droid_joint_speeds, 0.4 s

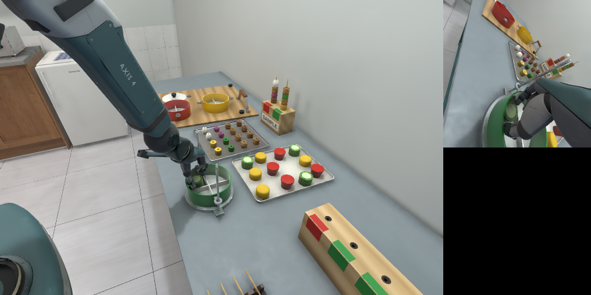R joints -10 28 130 -13 -14, 516 90 901, 1 -15 -99, 93 37 -5, 28, tips 15 17 124, 15 77 125, 6 43 74. Torso joints 665. Base. Camera 212 -330 1382, 57 58 -58, 70 -71 -2

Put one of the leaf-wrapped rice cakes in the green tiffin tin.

[0.00, 0.01, 0.00, -0.01, 0.00, 0.78, 0.000, 0.013, 0.000, 0.000, -0.011, 0.000, 0.000, 0.000, 0.000, 0.000, 0.000, 0.000, 0.000]
